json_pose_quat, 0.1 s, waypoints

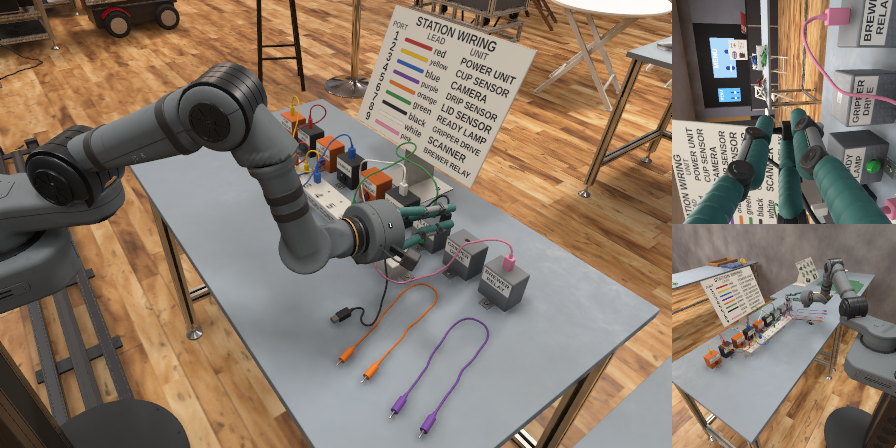R 738 -335 169, 98 -4 -19, -17 -68 -71, 20. Base. Camera 180 -791 694, 45 65 -62, 82 -57 0
{"arm": {"position": [0.738, -0.335, 0.169], "rotation": [0.240, -0.703, 0.320, -0.588], "gripper": 0.020}, "base": [0.000, 0.000, 0.000]}

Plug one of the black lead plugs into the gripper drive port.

{"arm": {"position": [0.788, -0.345, 0.134], "rotation": [0.257, -0.691, 0.306, -0.602], "gripper": 0.000}, "base": [0.000, 0.001, 0.000]}
